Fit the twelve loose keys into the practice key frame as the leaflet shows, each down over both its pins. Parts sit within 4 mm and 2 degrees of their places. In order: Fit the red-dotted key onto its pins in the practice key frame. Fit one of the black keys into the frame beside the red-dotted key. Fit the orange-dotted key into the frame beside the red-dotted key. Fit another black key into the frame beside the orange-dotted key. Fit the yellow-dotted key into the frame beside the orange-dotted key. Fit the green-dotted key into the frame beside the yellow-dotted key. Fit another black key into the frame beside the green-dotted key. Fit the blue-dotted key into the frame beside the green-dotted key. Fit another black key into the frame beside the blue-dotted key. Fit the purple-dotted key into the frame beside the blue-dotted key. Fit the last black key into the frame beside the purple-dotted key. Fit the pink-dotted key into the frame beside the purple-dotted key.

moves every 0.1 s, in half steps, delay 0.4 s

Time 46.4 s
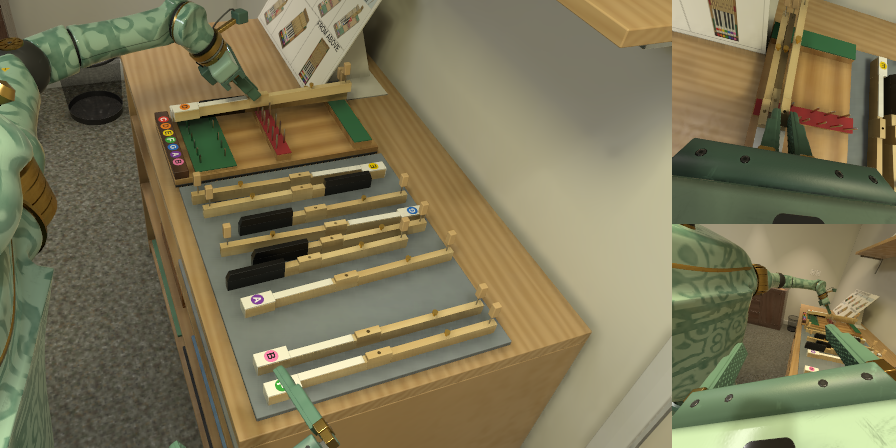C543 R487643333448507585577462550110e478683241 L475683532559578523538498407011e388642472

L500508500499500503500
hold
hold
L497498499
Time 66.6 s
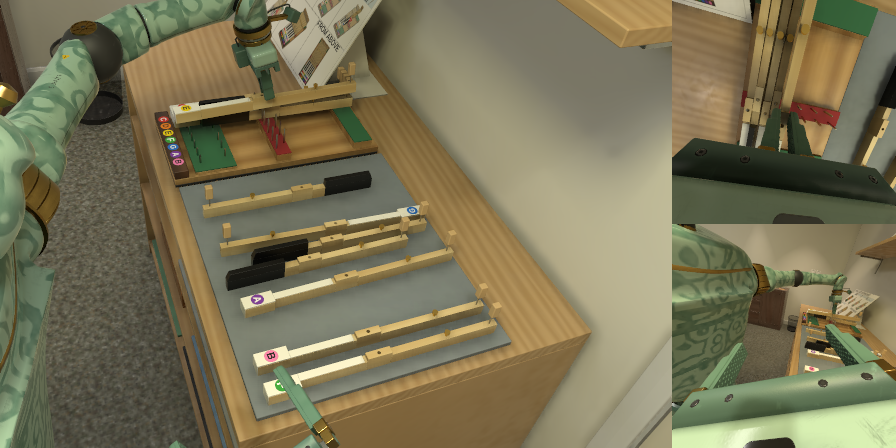C543 R487643333448507585577462550110e478683241 L482680527521598507539499408011e416633475

L499510498
L500510500498500501500
L498508501
L498508501499500503500
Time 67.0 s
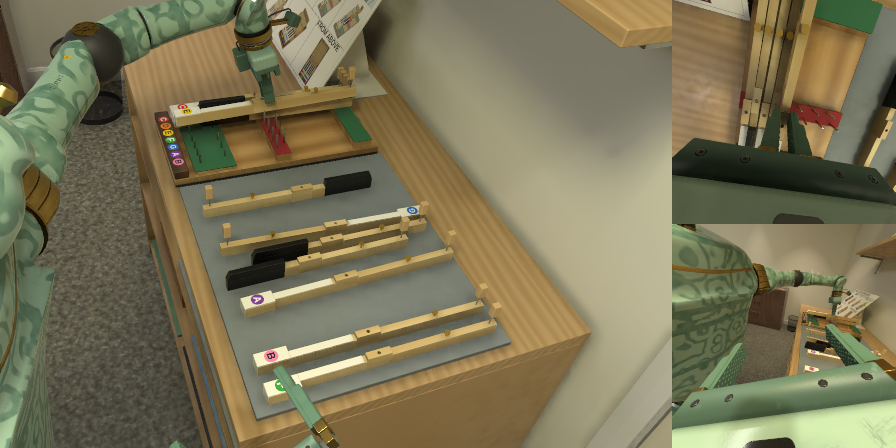C543 R487643333448507585577462550110e478683241 L482681527520598507538499407011e417633475

L497508499
L499506498
hold
L498500501
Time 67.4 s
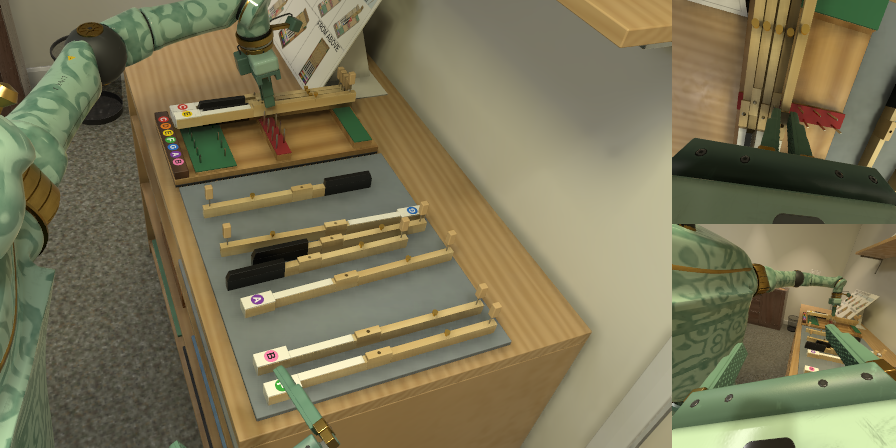C543 R487643333448507585577462550110e478683241 L482684527519598506538498407011e418634475

hold
hold
L499498498500500500510
L499498498500500500507
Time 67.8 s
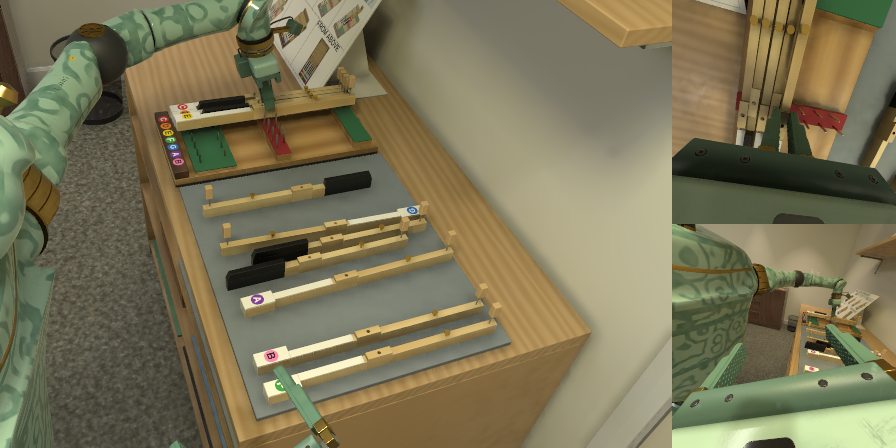C543 R487643333448507585577462550110e478683241 L482685527518598506538498407011e419634475

hold
hold
hold
hold
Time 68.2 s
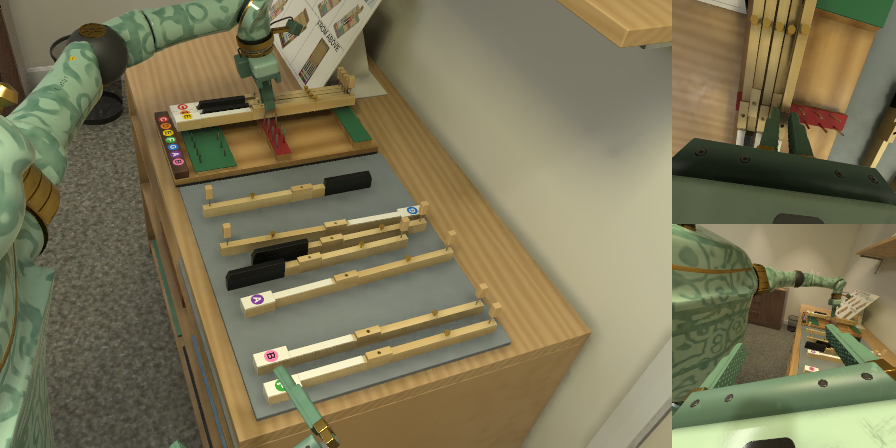C543 R487643333448507585577462550110e478683241 L482685527518598506538498407022e419634475

L501474493
L506452481501500497506
L521454449502500495500
L534474417503500492500
L542490398504500491500
L543498392504500491500
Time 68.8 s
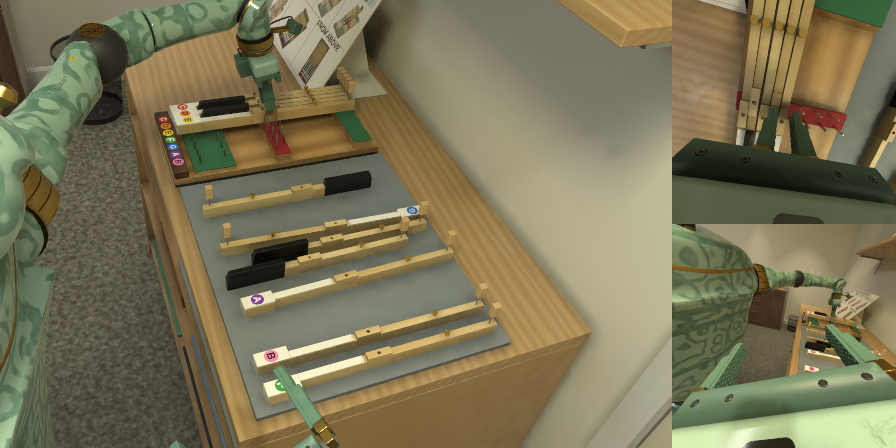C543 R487643333448507585577462550110e478683241 L482684526518598506538498407018e418633475

L543504392502500490500
L543504392502500490500
L543506392502500490500
L545504391502500490500
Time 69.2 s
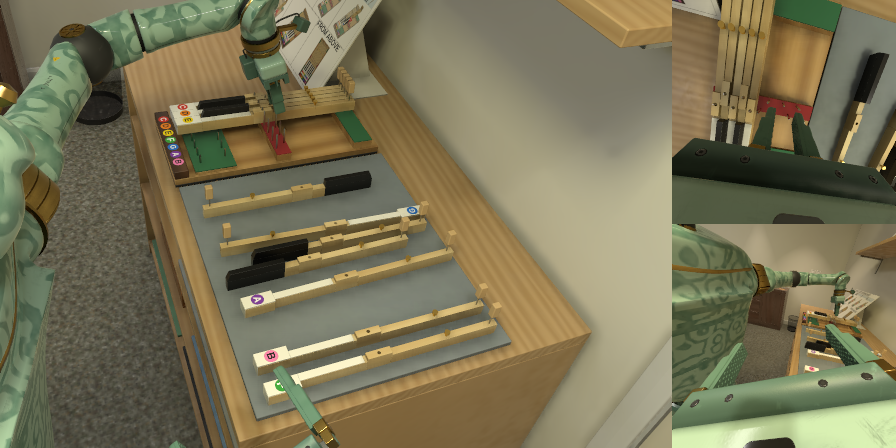C543 R487643333448507585577462550110e478683241 L489677509524597509538500407024e411636476

L544504389502502490500e523484502
Re496496497 L543504390502502490500e530476498
L543504390502500490500
L543504392502500490500
